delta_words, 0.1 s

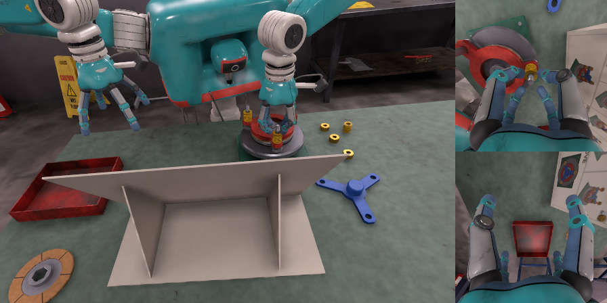R -266 266 465, 0 100 1, -67 1 -74, 126, tips 0 -73 123, 72 0 123, 0 72 123, -72 0 123. L 91 350 499, 0 100 1, 57 0 -82, 31, tips 0 22 123, 22 0 123, 0 -23 123, -23 0 123. Base. Camera 490, -6 64 76, 100 9 0

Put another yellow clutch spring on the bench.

R right 0 L right 1 down 20 near 1 tipaway 0 close 8t500495500i495500499m500504500r504500500 B500500500
